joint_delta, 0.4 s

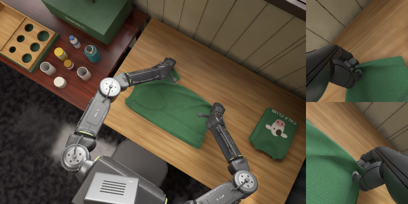R joints 73 41 -104 86 37 -46 74, 598 -196 10, 0 0 -100, 100 0 0, 0, tips 14 41 97, 18 51 103, 3 53 103, -10 56 103, -23 58 92. L joints 73 18 -104 53 53 -40 59, 686 129 10, 0 0 -100, -100 0 0, 0, tips 14 -41 98, 17 -51 103, 3 -51 103, -11 -52 103, -23 -54 92. Torso joints 742. Base. Camera 268 2 1248, 16 9 -98, 51 -86 0

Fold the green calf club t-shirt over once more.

R505504490510495499512500t501511497i499488496m500494499r500493500l500492500 L501507496517491496515500t500503503i500506499m500502500r500505500l500505500 B500500500
